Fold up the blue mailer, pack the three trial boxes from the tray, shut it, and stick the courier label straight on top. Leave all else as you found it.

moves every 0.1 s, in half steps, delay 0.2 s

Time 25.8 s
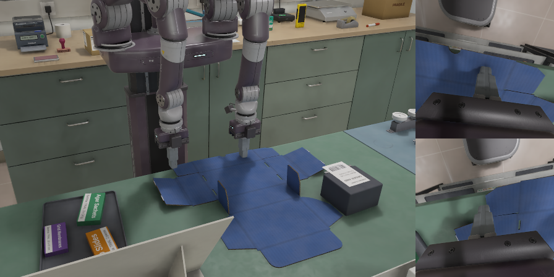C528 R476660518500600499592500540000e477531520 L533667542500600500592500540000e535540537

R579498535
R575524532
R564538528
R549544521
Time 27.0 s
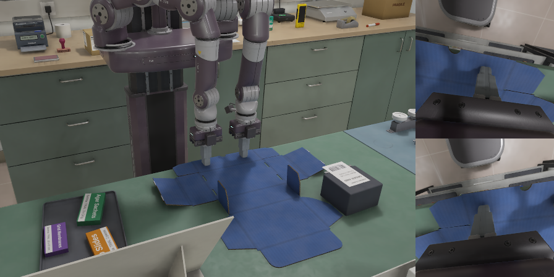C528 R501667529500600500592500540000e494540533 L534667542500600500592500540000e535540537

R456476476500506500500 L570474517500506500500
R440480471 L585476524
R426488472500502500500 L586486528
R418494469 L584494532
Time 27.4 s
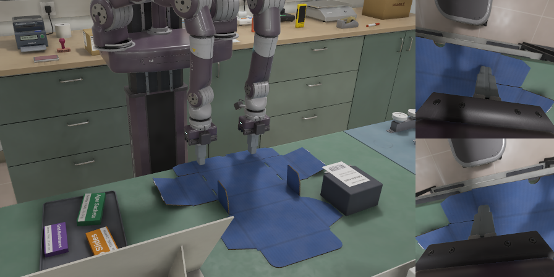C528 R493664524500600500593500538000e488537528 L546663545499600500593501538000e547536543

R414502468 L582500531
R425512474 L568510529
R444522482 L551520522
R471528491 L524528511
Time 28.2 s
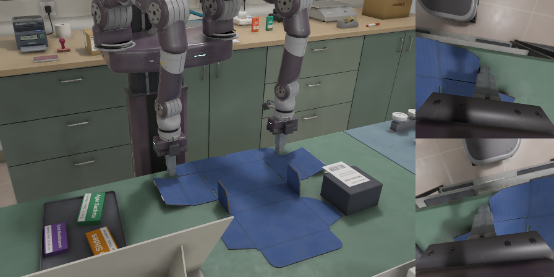C528 R473669517500600500593500537000e476542513 L567669553500600500593500538000e565542555

hold
R502502502 L484502497
R503500505 L473500493500502500500
R504500503 L477500494
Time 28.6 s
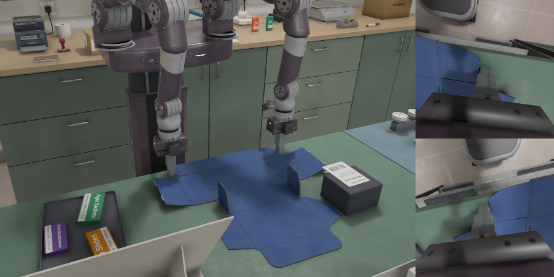C528 R473669517500600500593500537000e476542513 L566669552500600500593500538000e564542554

hold
hold
hold
L486496501
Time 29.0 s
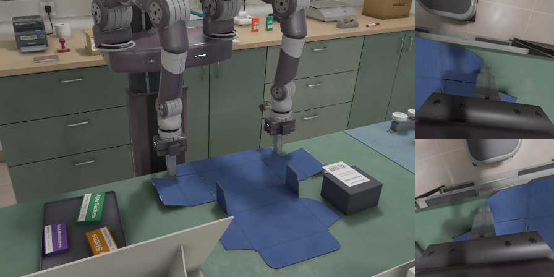C528 R473669517499600500593501537000e476542514 L565669551502600500593498537000e562542552

L484488501
R506500501 L483476503
L478462500
L468450496
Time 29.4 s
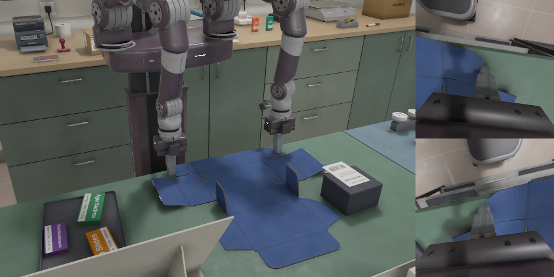C528 R473669517499600500593501537000e476542514 L565666551502600500593498537000e562539552

L453444489
L436450482
L423478476
L420504469
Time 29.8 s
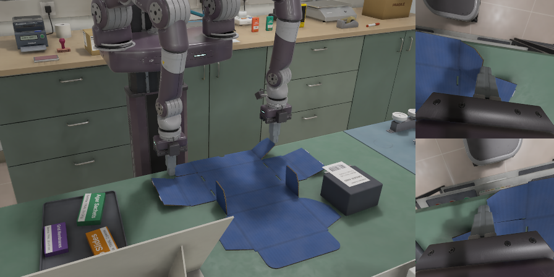C528 R473669517499600500593501537000e477542514 L556654549502600500593498537000e554527550

L424522472
L433538478
L452546485500500502500
L471544491
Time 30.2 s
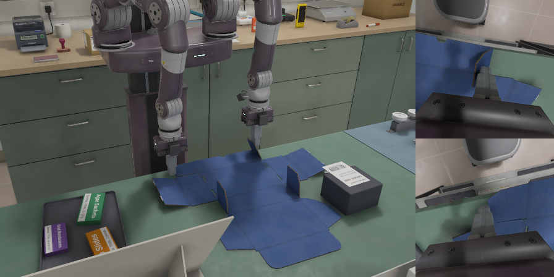C528 R474669517500600500593500537000e477542514 L540659542501600500593499537000e540532541

L487534496
L494526499
L498514502
hold
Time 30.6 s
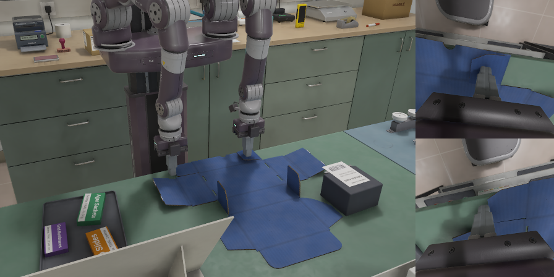C528 R474669517500600500593500537000e477542514 L537666541500600500593500537000e537539538

hold
R508500503
R513500506
R513498506
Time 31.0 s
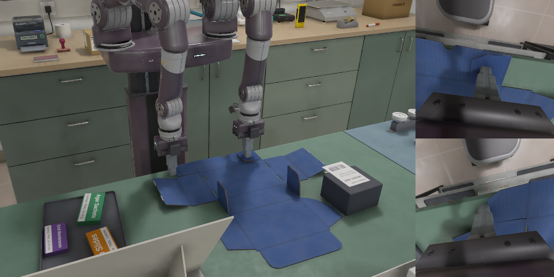C528 R474669517500600500593500537000e477542514 L537667541500600500593500537000e537540538

R513496504 L498506502
R512488502
R512476500
R518460501
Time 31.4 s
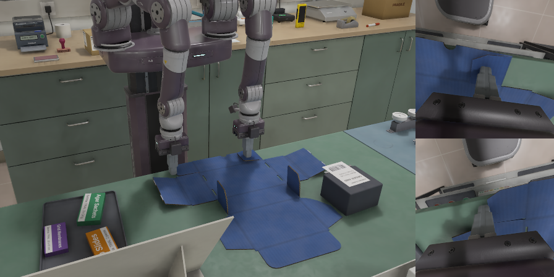C528 R474668518498600500593501537000e478541515 L537666541501600500593499537000e537540538

R525448507
R544442514
R561446521
R580472529
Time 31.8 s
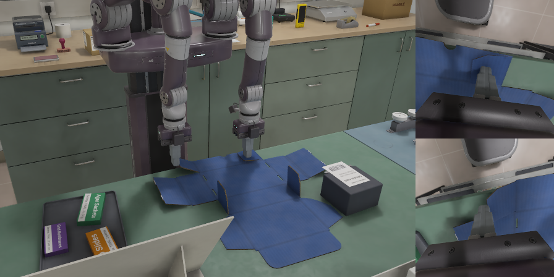C528 R479658519499600500593501537000e479530520 L537666541501600500593499537000e537540538

R585506534
R578524531
R564538526
R547544519
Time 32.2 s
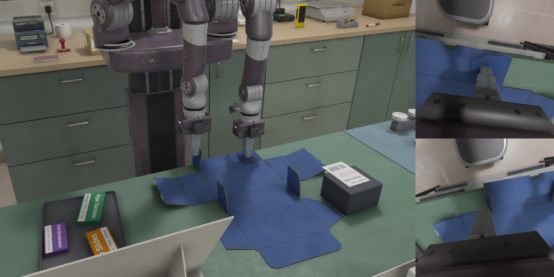C528 R496657526500600500593500537000e489530530 L537666541500600500593500537000e537540538

R530542512
R517532507
R506520503
R502510500
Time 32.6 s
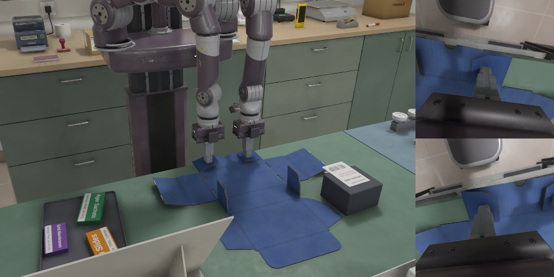C528 R503666529500600500593500537000e494539533 L537666541500600500593500537000e537540538

hold
hold
R502460500 L496464501
R502420502 L494422499500502500500
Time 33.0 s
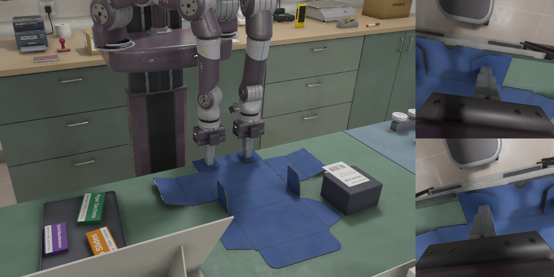C528 R503667529500600500593500537000e494540533 L537666541500600500593500537000e537540538

R495414507500490500500 L495414493500510500500
R490428512500478500500 L494430487500520500500
R482458519500460500500 L498464469500540500500
R475482524500444502500 L500494453500558500500
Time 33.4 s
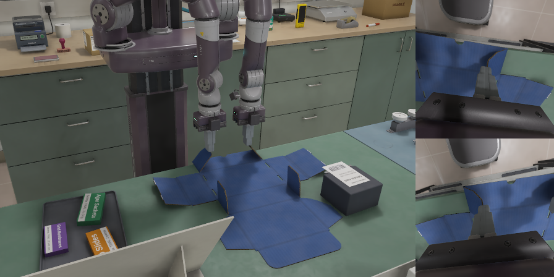C528 R503650530500600500590500544000e491525536 L536651539500600499595500530000e535524542

R471494527500438502500 L503508450502564500500
R471496525500436500500e505492507 L503510452500564500500e498508491
R469500525500436500500 L498512457500566500500e495518481
R467502522500436500500e492502509 L495516460500566502500e496522479
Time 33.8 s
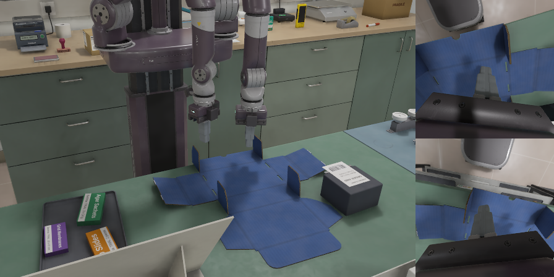C528 R498648535500600500561500579000e490521538 L537651528500600500599500484000e533525540

R466506518500436500500e513504498 L492520464500564502500e499514494
R467508514498436500500e516508493 L492520466498566500500
R470516511498436500500 L491526470498566500500
R472520509500436502500 L491528472498566500500
